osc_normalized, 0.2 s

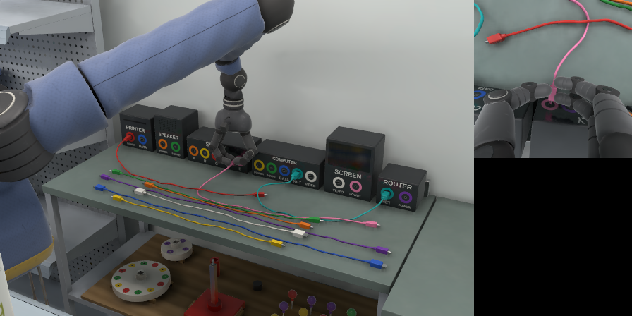R 815 -108 49, -4 0 -100, -29 96 1, 3, tips 0 -14 159, 15 11 161, -15 13 161. Base. Camera -396 -1181 824, 68 60 -42, 65 -76 -2

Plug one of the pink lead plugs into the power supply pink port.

[0.023, 0.005, -0.028, 0.000, 0.000, 0.000, 1.00, 0.000, 0.000, 0.000, 0.000, 0.000, 0.000, 0.000, 0.000, 0.000, 0.000, 0.000, 0.000]
